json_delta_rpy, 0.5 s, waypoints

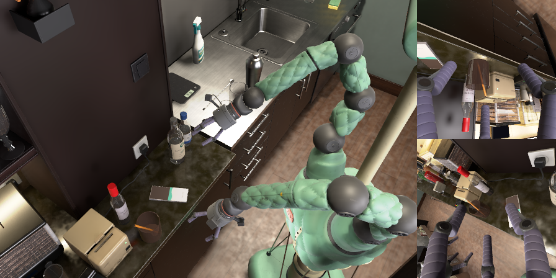R 519 -259 336, 85 13 -52, 5 -99 -17, 64. L 552 14 152, 54 -12 -83, -19 95 -26, 92. Camera 629 618 1367, -11 -63 -77, -99 17 0

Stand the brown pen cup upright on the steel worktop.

{"right": {"position": {"x": 71.3, "y": 86.9, "z": -75.0}, "rotation": {"roll": -6.2, "pitch": 12.0, "yaw": 5.5}, "grip": 0.44}, "left": {"position": {"x": -15.4, "y": 75.0, "z": 27.6}, "rotation": {"roll": 2.5, "pitch": 7.9, "yaw": 1.0}}}
